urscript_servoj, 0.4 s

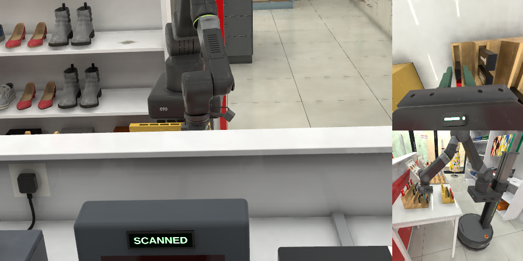R joints -16 55 75 0 50 -72, 626 98 47, 0 0 -100, 100 -2 0, 26. Torso joints 475. Base. Camera 2020 252 751, -91 -10 -40, -9 99 -5
servoj([-0.2856, 0.9666, 1.3013, -0.0010, 0.8764, -1.2618])
rq_move(195)
set_torso([0.475])
set_base([0.000, 0.000, 0.0000])

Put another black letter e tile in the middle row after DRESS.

servoj([-0.2863, 0.9641, 1.3062, -0.0031, 0.8666, -1.2597])
rq_move(239)
set_base([0.000, 0.000, 0.0001])
